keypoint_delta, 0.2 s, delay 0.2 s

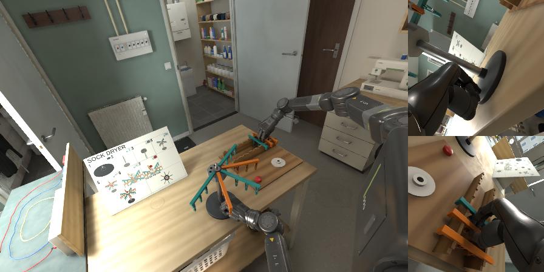R 258 687 904, -19 97 17, -85 -8 -52, 8, tips 15 35 124, 23 58 125, 7 58 125, -10 40 65, -21 39 59. L -16 738 479, -65 74 18, 37 52 -77, 0, tips 21 -44 80, 17 -51 125, 6 -43 75, -10 -40 66, -22 -38 60. Base. Camera 758, -8 56 82, 99 15 0

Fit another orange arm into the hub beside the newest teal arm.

R500472500493499496506501504t502524490i498486494m498489495r500500496l501501497 L499507500502503496502503496t500500500i501503498m500500501r500500500l500500500 B500500500
